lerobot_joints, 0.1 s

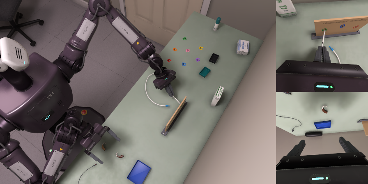R joints 44 14 -58 129 2 -114 58, 455 12 903, 78 0 -62, 0 100 0, 110. L joints -8 133 -24 111 -6 14 -61, 521 443 825, 60 -13 -79, -22 -98 0, 3. Torso joints 521. Camera 720 -72 1865, -30 36 -88, 82 58 -4
{"right_j1.pos": 43.8, "right_j2.pos": 13.7, "right_j3.pos": -57.7, "right_j4.pos": 129.5, "right_j5.pos": 1.6, "right_j6.pos": -113.7, "right_j7.pos": 57.7, "right_grip.pos": 100, "left_j1.pos": -8.2, "left_j2.pos": 133.1, "left_j3.pos": -24.0, "left_j4.pos": 111.2, "left_j5.pos": -5.6, "left_j6.pos": 13.9, "left_j7.pos": -61.1, "left_grip.pos": 3, "t1.pos": 521.3}

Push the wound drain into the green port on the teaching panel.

{"right_j1.pos": 43.7, "right_j2.pos": 13.7, "right_j3.pos": -57.5, "right_j4.pos": 129.3, "right_j5.pos": 1.7, "right_j6.pos": -113.5, "right_j7.pos": 57.3, "right_grip.pos": 100, "left_j1.pos": -10.1, "left_j2.pos": 133.0, "left_j3.pos": -21.7, "left_j4.pos": 110.0, "left_j5.pos": -6.2, "left_j6.pos": 13.9, "left_j7.pos": -60.4, "left_grip.pos": 0, "t1.pos": 520.5}
